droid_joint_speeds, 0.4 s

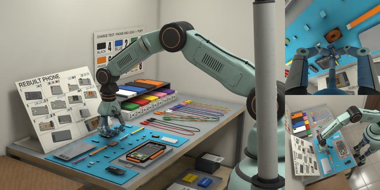R joints -1 49 70 -2 54 -25, 611 3 35, 0 -3 -100, 89 46 -2, 18, tips 0 -17 132, 17 9 133, -14 7 132. Torso joints 290. Base. Camera -320 1192 614, 53 -81 -26, -84 -55 1

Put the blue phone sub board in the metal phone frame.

[0.03, -0.48, 1.03, -0.17, -0.47, 0.06, 0.90, 0.000, 0.000, 0.000, 0.000, 0.000, 0.000, 0.000, 0.000, 0.000, 0.000, 0.000, 0.000, 0.000]
